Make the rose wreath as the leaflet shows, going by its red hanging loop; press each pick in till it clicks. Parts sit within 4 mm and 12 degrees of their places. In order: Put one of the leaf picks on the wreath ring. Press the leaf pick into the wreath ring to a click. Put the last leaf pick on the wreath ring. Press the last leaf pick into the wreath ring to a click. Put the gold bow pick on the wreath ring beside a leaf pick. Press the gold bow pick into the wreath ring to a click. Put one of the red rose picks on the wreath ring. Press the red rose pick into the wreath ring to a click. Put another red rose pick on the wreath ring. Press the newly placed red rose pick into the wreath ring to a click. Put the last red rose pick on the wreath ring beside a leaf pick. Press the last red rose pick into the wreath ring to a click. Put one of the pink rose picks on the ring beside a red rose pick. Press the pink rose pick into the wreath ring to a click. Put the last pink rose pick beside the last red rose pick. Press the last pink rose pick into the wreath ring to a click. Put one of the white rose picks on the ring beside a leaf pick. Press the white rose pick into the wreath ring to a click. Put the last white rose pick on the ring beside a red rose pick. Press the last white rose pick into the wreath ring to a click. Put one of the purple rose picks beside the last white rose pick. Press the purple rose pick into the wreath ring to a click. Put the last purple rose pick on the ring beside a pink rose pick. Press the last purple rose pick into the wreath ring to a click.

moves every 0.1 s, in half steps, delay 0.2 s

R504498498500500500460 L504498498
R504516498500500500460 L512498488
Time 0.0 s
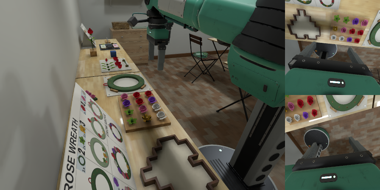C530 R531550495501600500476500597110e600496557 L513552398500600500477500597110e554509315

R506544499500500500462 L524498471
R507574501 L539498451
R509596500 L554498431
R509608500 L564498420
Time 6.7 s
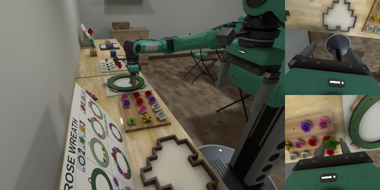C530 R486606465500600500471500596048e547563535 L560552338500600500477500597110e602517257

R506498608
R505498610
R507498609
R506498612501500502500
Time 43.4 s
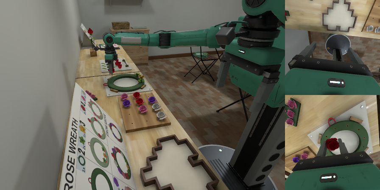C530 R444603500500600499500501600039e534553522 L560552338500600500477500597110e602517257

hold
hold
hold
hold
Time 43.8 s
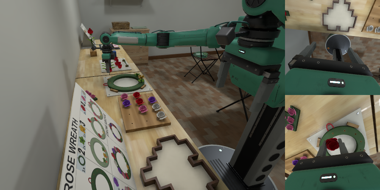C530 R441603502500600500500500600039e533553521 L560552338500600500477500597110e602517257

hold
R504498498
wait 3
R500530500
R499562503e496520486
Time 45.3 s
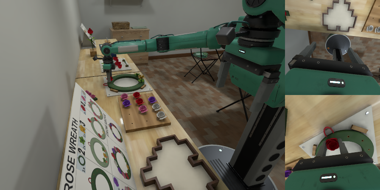C530 R441622502500600500500500600039e533560518 L560552338500600500477500597110e602517257

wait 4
R503496501
hold
hold
R504496498
hold
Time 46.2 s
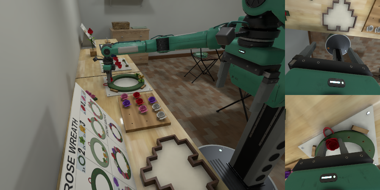C530 R441622502500600500500500600039e533560518 L560552338500600500477500597110e602517257

R502498499500500500510
R502498499500500500509
hold
hold
R503480501
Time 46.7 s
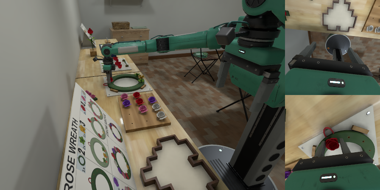C530 R441622502500600500500500600048e533560518 L560552338500600500477500597110e602517257

R503450501
R504444498
R504464498
R504486500
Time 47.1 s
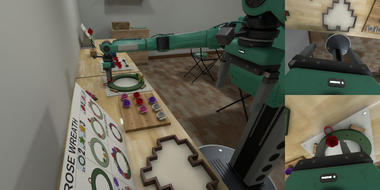C530 R441615502500600500500500600048e533557520 L560552338500600500477500597110e602517257

hold
hold
R502496499500500500460
R502496499500500500460
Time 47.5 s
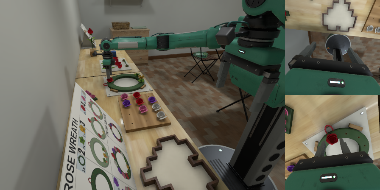C530 R441613502500600500500500600048e533557520 L560552338500600500477500597110e602517257

R502496499500500500461
hold
hold
R504498498
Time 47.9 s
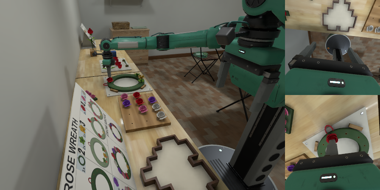C530 R441613502500600500500500600000e533556520 L560552338500600500477500597110e602517257

R504500498
R502508499
R502516499
R502522499
R503530501
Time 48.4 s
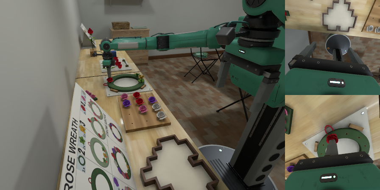C530 R441614502500600500500500600000e533557519 L560552338500600500477500597110e602517257

R503532501
hold
hold
hold
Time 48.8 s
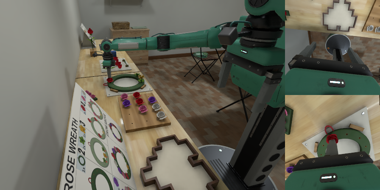C530 R441615502499600500500500600000e533558519 L561552337500600500477500597110e602517257

R503504501
R507480497500500500540e502488510
R526458479500500500540e512482525
R550444459500500500540
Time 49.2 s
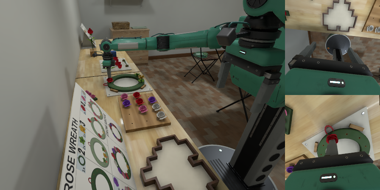C530 R441614502500600500500500600000e533557520 L560553338501600500477500597110e602517257

R567462440500500500533
R574488431
R576502427
R576506427499502498500
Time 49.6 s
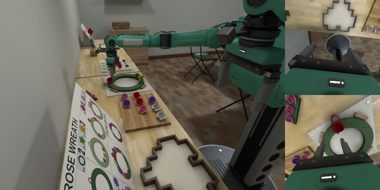C530 R454607490499600501500499600054e539556528 L561552338500600500477500597110e602517257

R578504426
R580504425e511506510
R580504425e507504506
R578504426500502500500
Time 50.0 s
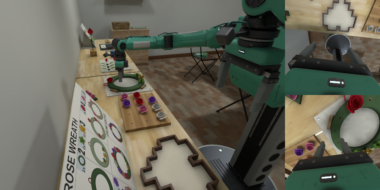C530 R468608477500600501501499600054e543558532 L560552338500600500477500597110e602517257

R576504427
R573504429
R561504441
R545502459
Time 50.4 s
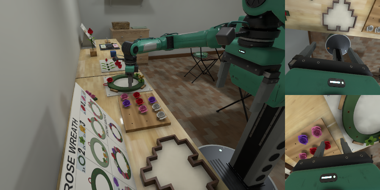C530 R484609461499600501502499600054e544559533 L560552338500600500477500597110e602517257

R525500477
R509500491497500499500
hold
hold
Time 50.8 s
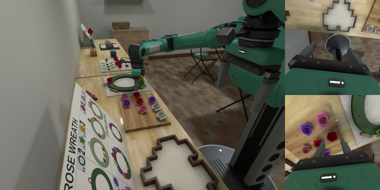C530 R492609454500600500502500600054e543562531 L560552338500600500477500597110e602517257

hold
hold
R501524502
R501550502
R501558502
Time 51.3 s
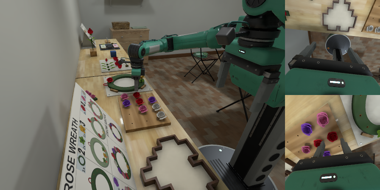C530 R492610454500600500502500600054e544562531 L560552338500600500477500597110e602517257

R501550502
R501534502
R503520501e496500495
Re497498497
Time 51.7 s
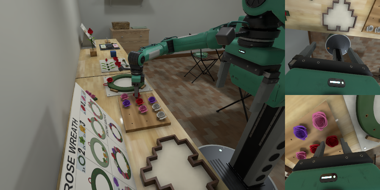C530 R492622454500600500502500600054e545566531 L560552338500600500477500597110e602517257

R502500499
hold
R502498499500500500481
hold
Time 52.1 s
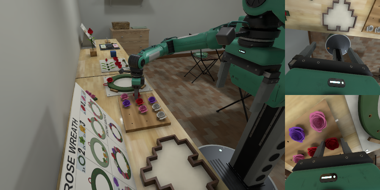C530 R492624454500600500502500600054e545566531 L560552338500600500477500597110e602517257

hold
hold
hold
R501498502
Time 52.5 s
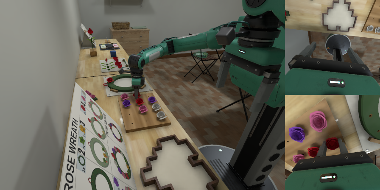C530 R492624454500600500502500600039e545566531 L560552338500600500477500597110e602517257

hold
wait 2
R502472499
R501444502
R497420512
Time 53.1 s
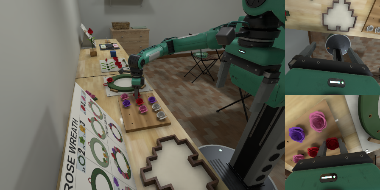C530 R492623454500600500502500600039e545565531 L560552338500600500477500597110e602517257

R492412530
R480428558
R472452581
R467476595
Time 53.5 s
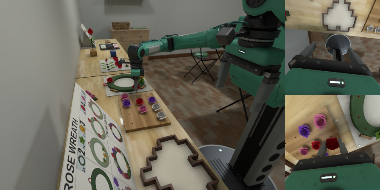C530 R490607459500600500502500600039e546559535 L560552338500600500477500597110e602517257

R465490600e529476533
R463496601
R462496599501498502500
R465500600
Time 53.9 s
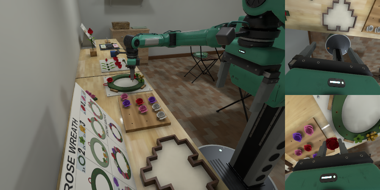C530 R482602479500600500502500600039e552554542 L560552338500600500477500597110e602517257

R465498600
R464498598
R464498598
R465498600503498501500
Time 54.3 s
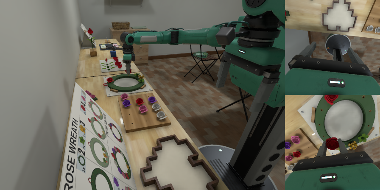C530 R475602498500600499501501600039e556552545 L560552338500600500477500597110e602517257

R465496600e492488497
R464496598
R466496593
R473498574
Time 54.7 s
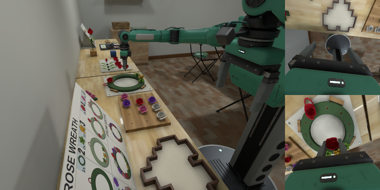C530 R466603523500600500500500600039e556550546 L560552338500600500477500597110e602517257

R481496555501498502500
R490496527
hold
hold
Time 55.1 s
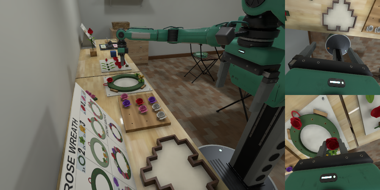C530 R460603537500600500500500600039e554550544 L560552338500600500477500597110e602517257

hold
R504534500
R504568500
R502570499
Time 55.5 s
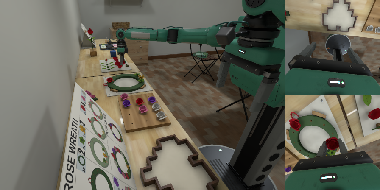C530 R460603538499600500499500600039e554551544 L560552338500600500477500597110e602517257

R502550499
R504532498
R504522498
R501520497
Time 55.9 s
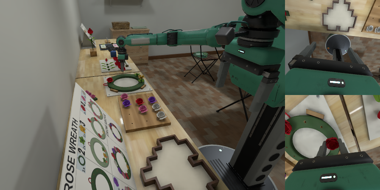C530 R460617538500600500499500600039e553555543 L560552338500600500477500597110e602517257

R501518497
R502510499
hold
hold
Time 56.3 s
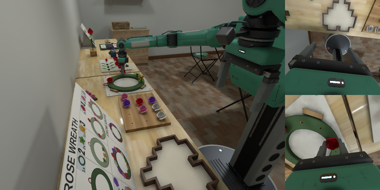C530 R460622538500600500499500600039e553557542 L560552338500600500477500597110e602517257

R502496499500500500510
R502496499500500500509
hold
hold
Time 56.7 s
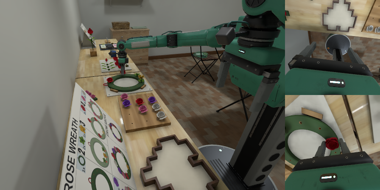C530 R460622538500600500499500600048e553557542 L560552338500600500477500597110e602517257

R504492498
R504468498
R502444499
R502452499
R502474499
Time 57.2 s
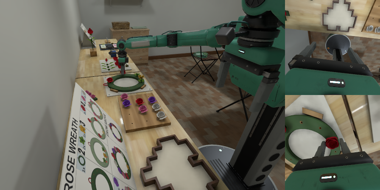C530 R460618538500600500499500600048e554555543 L560552338500600500477500597110e602517257

hold
R502496499
R503498497500500500460
R504496498500500500460
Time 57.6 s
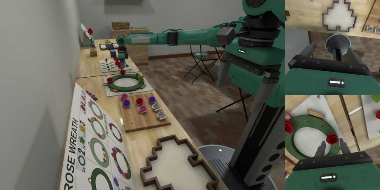C530 R460613538500600500499500600048e553554543 L560552338500600500477500597110e602517257

R502496499500500500460
hold
hold
hold
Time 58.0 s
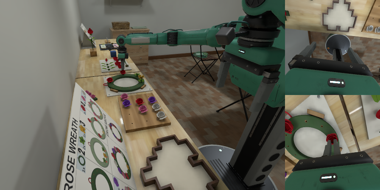C530 R460613538500600500499500600006e553554543 L560552338500600500477500597110e602517257

hold
hold
R504498498
R504506498
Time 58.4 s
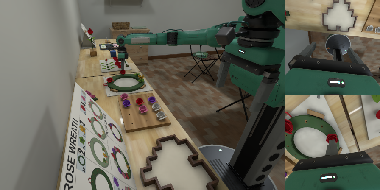C530 R460613538500600500499500600000e553554543 L560552338500600500477500597110e602517257

R502516499
R502524499e495506494
R504530498e493504494
R502532499
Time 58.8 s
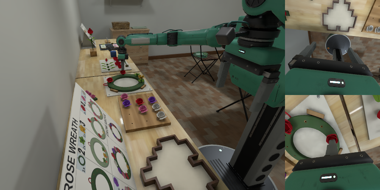C530 R460614538499600500500500600000e553554543 L560552338500600500477500597110e602517257

hold
hold
hold
R502504499
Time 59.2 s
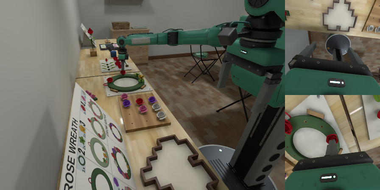C530 R460615538499600500500500600000e553554543 L561552337500600500477500597110e602517257

R504478494501500497540
R514456467500494500540
R529444438500488500540
R538462414500484500531
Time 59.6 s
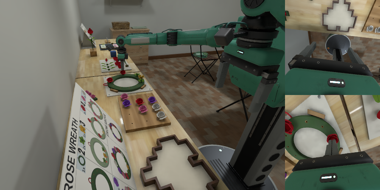C530 R460613537500600500499500600012e553554543 L560552338501600500477500597110e602517257

R538486401500484500500
R538500396500484500500
R538502396497482499500
R538502396497482499500e492504493
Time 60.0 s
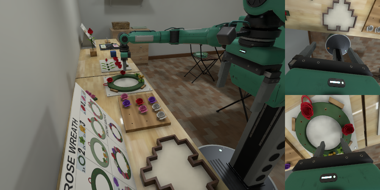C530 R468607516499600501486499599054e557552546 L560552338500600500477500597110e602517257

R542502395500484500500e486504489
R540500396500484500500
R540502396499482498500
R538502396499482498500
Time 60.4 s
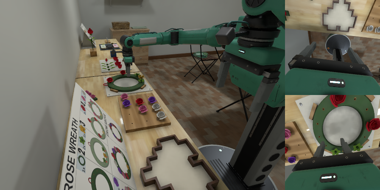C530 R476608494499600501473499596054e555554545 L560552338500600500477500597110e602517257

R539502398500484500500
R539502398498484501500
R539502398498482501500e464514461
R539502398499482498500
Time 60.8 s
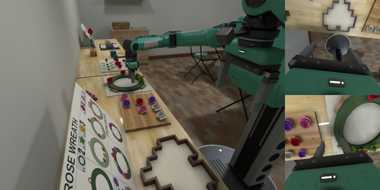C530 R484608472499600500461499592054e549558539 L560552338500600500477500597110e602517257

R539500398499484498500
R539502398500484500500
R537502404500484500500
R533502419500486500500
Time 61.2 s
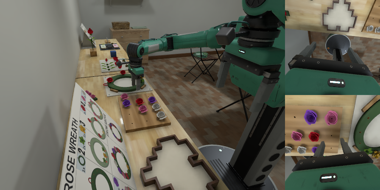C530 R492609450500600500450500587054e541561529 L560552338500600500477500597110e602517257

R523500441500490500500
R513498470
R505498491
hold
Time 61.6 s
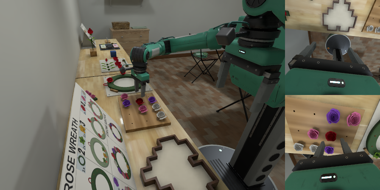C530 R497609436500600501444499583054e536564521 L560552338500600500477500597110e602517257

hold
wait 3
R501500502
hold
hold
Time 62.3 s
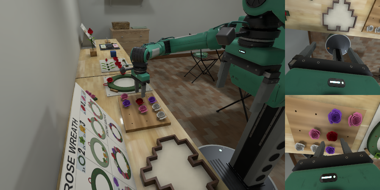C530 R497609436500600500444500583054e536564521 L560552338500600500477500597110e602517257

hold
R502524499
R500550500e504514498
R501558502
R501550502
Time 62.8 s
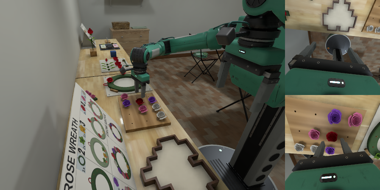C530 R497613436500600500444500583054e537566521 L560552338500600500477500597110e602517257

R502536499
R502520499
hold
R503500501
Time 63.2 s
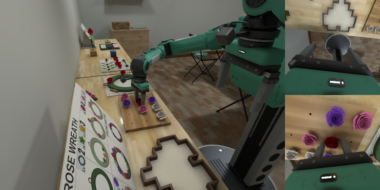C530 R497623436500600500444500583054e537569520 L560552338500600500477500597110e602517257

R503498501500500500481
hold
hold
hold
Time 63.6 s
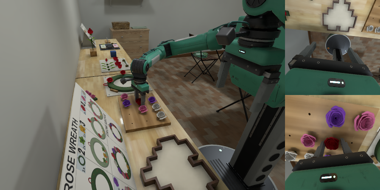C530 R497624436500600500444500583053e538569520 L560552338500600500477500597110e602517257

hold
hold
R500472500
R501444502
R500420515
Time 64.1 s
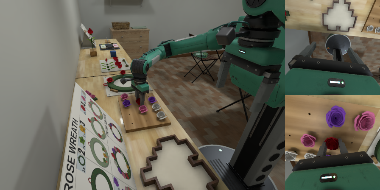C530 R497622436500600500444500583039e537568520 L560552338500600500477500597110e602517257

R499414536
R494430564500498500500
R491454590
R491478604e545468565
